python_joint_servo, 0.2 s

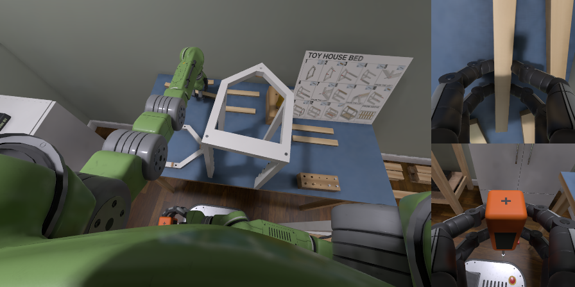R joints -83 -43 16 120 30 -38 75, 81 173 72, -8 89 -45, 99 10 3, 34, tips 19 -22 144, 18 28 147, -18 27 146, -18 -23 143. L joints -2 51 5 31 28 -89 -163, 727 168 24, 21 -4 -98, 96 -18 21, 15, tips 19 14 145, 18 -16 146, -18 -16 146, -18 14 145. Torso joints 667. Base. Camera 95 8 732, 43 6 -90, 13 -99 0
right.servo_j([-1.447, -0.750, 0.282, 2.100, 0.523, -0.661, 1.309])
right.gripper.move(0.034)
right.move_thumb(0.019, -0.022, 0.144)
right.move_index(0.018, 0.028, 0.147)
right.move_middle(-0.018, 0.027, 0.146)
right.move_ring(-0.018, -0.023, 0.143)
left.servo_j([-0.034, 0.895, 0.080, 0.546, 0.489, -1.559, -2.837])
left.gripper.move(0.015)
left.move_thumb(0.019, 0.014, 0.145)
left.move_index(0.018, -0.016, 0.146)
left.move_middle(-0.018, -0.016, 0.146)
left.move_ring(-0.018, 0.014, 0.145)
torso.move(0.667)
base.move(0.000, 0.000, 0.000)

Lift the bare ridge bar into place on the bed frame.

right.servo_j([-1.448, -0.751, 0.282, 2.101, 0.521, -0.660, 1.311])
right.gripper.move(0.019)
right.move_thumb(0.019, 0.014, 0.124)
right.move_index(0.017, -0.028, 0.111)
right.move_middle(-0.019, -0.027, 0.112)
right.move_ring(-0.019, 0.027, 0.105)
left.servo_j([-0.015, 0.868, 0.175, 0.575, 0.602, -1.713, -2.777])
left.gripper.move(0.000)
left.move_thumb(0.019, -0.021, 0.121)
left.move_index(0.018, 0.035, 0.103)
left.move_middle(-0.018, 0.034, 0.104)
left.move_ring(-0.018, -0.035, 0.105)
